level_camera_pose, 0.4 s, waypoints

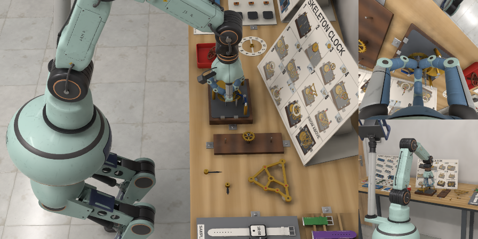R 92 1242 1198, 0 100 0, -8 0 100, 5, tips 0 -10 132, 9 4 132, -9 5 132. Base. Camera 1315, -3 75 66, 100 4 0
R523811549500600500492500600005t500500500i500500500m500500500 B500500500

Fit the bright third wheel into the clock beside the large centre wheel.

R523815549500600500492500600000t500502499i497498497m504498497
